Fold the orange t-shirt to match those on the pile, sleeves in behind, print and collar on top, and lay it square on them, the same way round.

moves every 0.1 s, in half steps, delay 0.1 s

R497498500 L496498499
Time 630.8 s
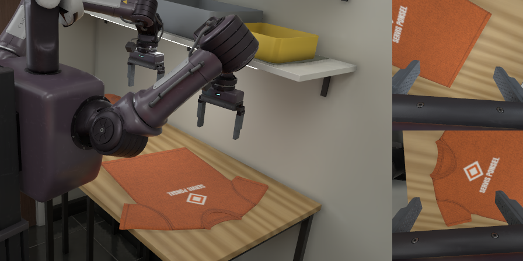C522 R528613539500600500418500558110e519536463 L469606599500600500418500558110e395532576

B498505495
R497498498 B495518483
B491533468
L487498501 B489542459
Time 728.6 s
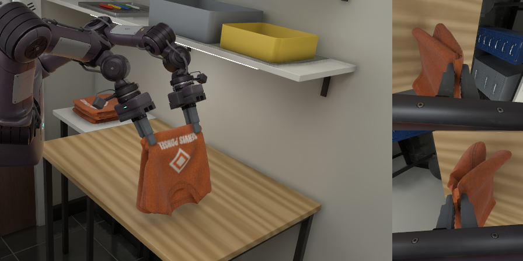C522 R484616515551584479441551562008e419540464 L513616542535586463559449438008e429565615

R516496512493490493500e518500513 L507496522493490493500
R520496514493490493500e526504511 L508496523491488491500
R520496514491490491500e529504511 L509496526491488491500
R520494514493488490500e527504510 L509496526491490491500
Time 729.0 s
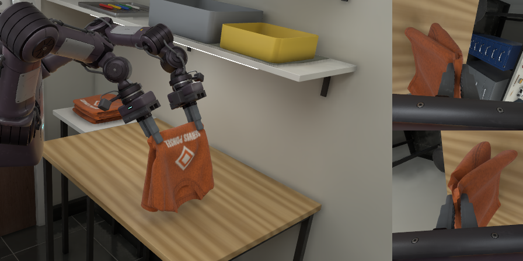C522 R489616517557580479439558555008e423541466 L515616547543581461561442446008e429567624

R521494515493486490500e527506510 L509496526491488491500
R521494515491488489500e528506513 L509494526493488490500
R523494516491488489500e528508513 L509494526493488490500
R524494517493486490500e525508510 L507494527493486490500e491506530
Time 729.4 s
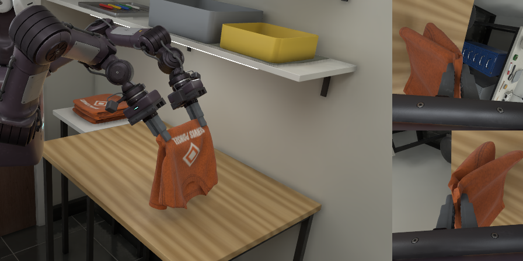C522 R494615521565574480439566545008e428542468 L518615553553576461561435455008e427570632

R524494517493486490500e525508510 L507494527493486490500e491506530
R523494516492488487500e525508510 L509494526494488488500e492510529
R521496515492488487500e523508509 L509496526494488488500e493512527
R520496517494488488500e521508508 L509496526493488490500
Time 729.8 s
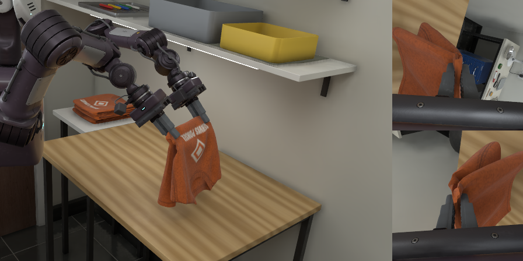C522 R499615524571568482441572536008e432543469 L520614558561570463559428464008e425570637

R520494517494488488500e520508507 L508494523494490488500
R520492514493490490500e519508508 L507494522494490488500
R518494513494492491500e517508507 L505496521494490491500
R517494514495490489500e517508507 L506496519496492492500
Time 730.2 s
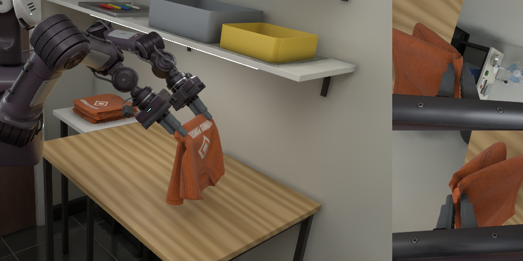C522 R505614527578561486444578527008e436546471 L522614563570562465556421473008e423573643

R517494514495490489500e518508506 L506494519495492489500
R517494514495492489500e517508507 L506492519495492489500
R517494514495492489500e517508507 L508492520495492489500
R518492516496490488500e514508508 L508492520495490489500
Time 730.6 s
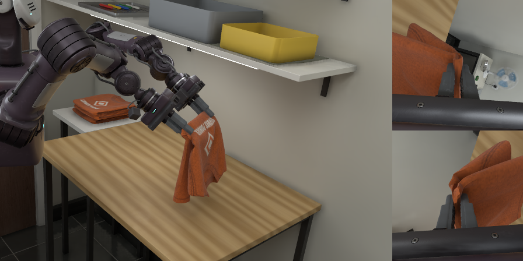C522 R509613530583555489448583522008e439547471 L524613567576556467552417478008e422574646

R518492516496490488500e517510507 L506492519496490488500
R518492516495492487500e519512508 L506492519496492488500
R518490516495492487500e517510507 L509492519495492487500
R520490517495490487500e515510506 L509492521495490487500
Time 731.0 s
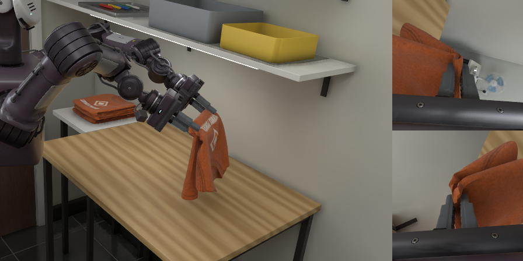C522 R514611534589546494456588515008e442549473 L527611572584547472544412485008e420577649

R520490517496490488500e514508505 L508492520496490488500
R518492516496492488500e514508505 L507492517496492488500
R518492516496492488500e514510505 L509490519496492488500
R518492516495490487500 L508490520496492488500
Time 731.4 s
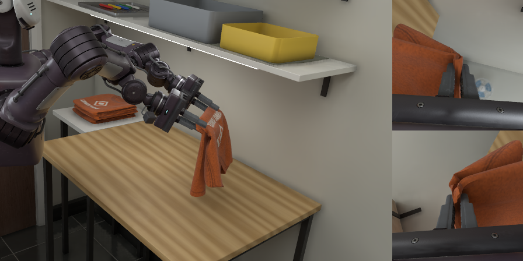C522 R519610537593537499463592510008e445551473 L529610576590538477537408490008e420578652

R518490516498490486500 L506492519496492488500
R517490514499492487500e514512500 L504492518496492488500
R515492513498494489500e518518498 L506490516496492488500
R514492515498492489500e518520496 L507492515498492489500
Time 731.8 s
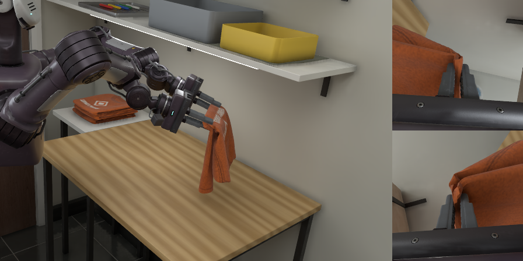C522 R523608540595529504470595506008e446552473 L531608579593530481530405494008e419580653

R514492512498492489500e514520490 L505494513500494490500
R512492511497494490500e516520494 L504492512500494490500
R510492510497496490500e516522494 L504492512497494490500
R509494509499496492500e515522493 L503494510499496492500
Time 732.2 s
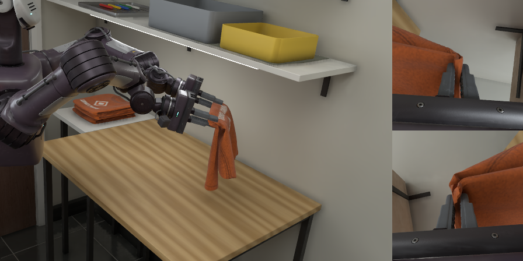C522 R527607543597522508478597503008e450557471 L533607583597522486522402497008e419581654

R507494510499496492500e513520489 L503494510500496493500
R507494507499496494500e511518491 L501492508499496494500
R504496505499496494500e509516491 L501496506498498496500
R499496504e509516494 L499496504
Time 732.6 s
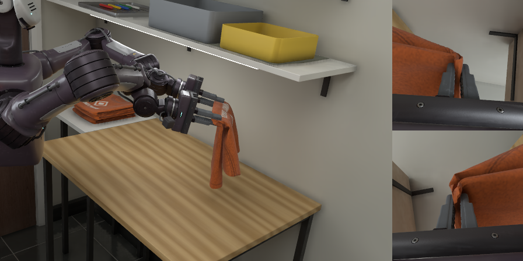C522 R529606544598518510481598502008e452560469 L534606584598519488518402498008e419581654

R498496503e509516494 L498496503500498497500
hold
L497500500
hold
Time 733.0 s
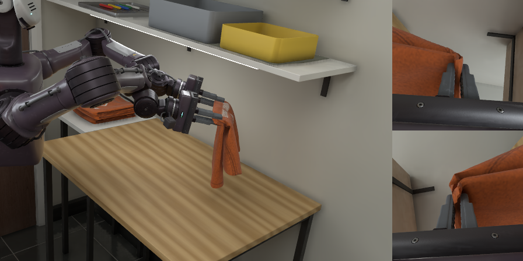C522 R530606545598517511483598502008e453563467 L534606584598517489517401498008e419582654

hold
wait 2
L498496499
hold
hold
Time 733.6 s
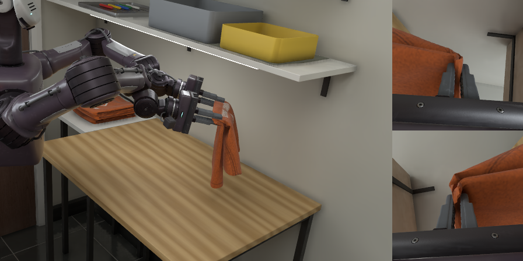C522 R530606545598517511483598502008e453563468 L534606584598517489517402498008e419582654

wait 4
B498501504
B493505516
B486511532
B480516547
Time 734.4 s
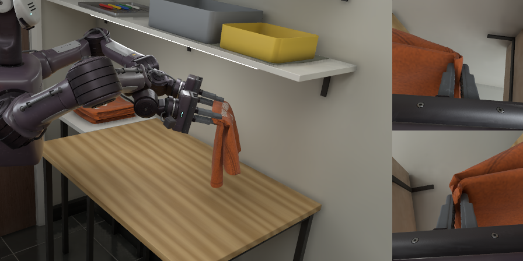C522 R528607550597518514482598501008e453563473 L532607590598518492518402499008e410582658

B474520558
B471522564
B470522566
B472520563
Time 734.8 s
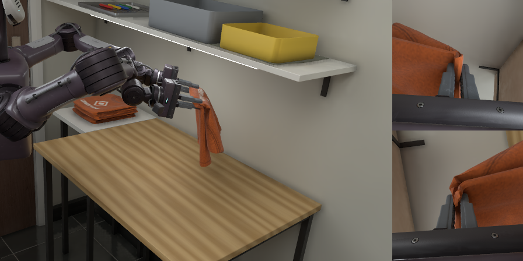C522 R513606581594517529483598498008e452563490 L510606621598517508517401502008e383582667

B475518556
B481514545
B487510530
B494505514
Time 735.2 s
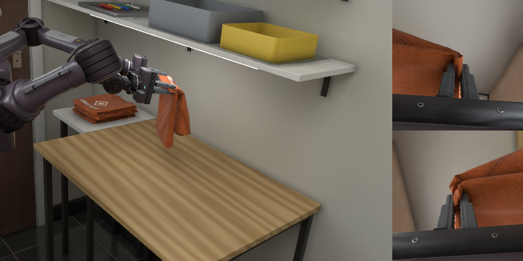C522 R489605612587517546483599495008e447563513 L479606650595517525516401505008e345582673

B500504509
B503509518
B503518533
B502526548
